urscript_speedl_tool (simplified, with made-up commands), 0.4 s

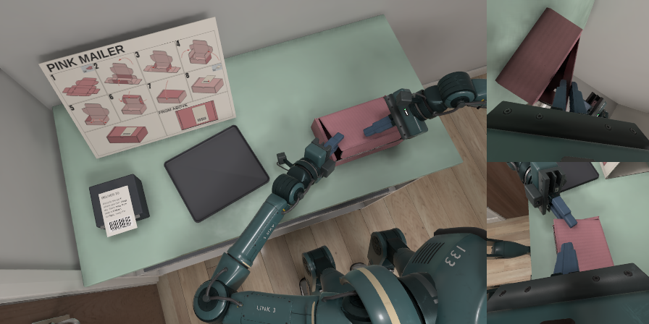R 321 823 340, -63 76 -14, -32 -10 94, 0. L 249 862 332, 69 22 69, -6 -93 36, 8. Base. Camera 958, 0 95 30, 100 0 0

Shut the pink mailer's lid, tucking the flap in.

right: speedl(in_tool([-0.044, 0.001, 0.007, 0.04, 0.00, 0.03]), a=5)
right: rq_move(254)
left: speedl(in_tool([-0.002, -0.015, -0.018, -0.19, 0.07, 0.02]), a=5)
left: rq_move(212)
set_base([0.000, 0.000, 0.000])
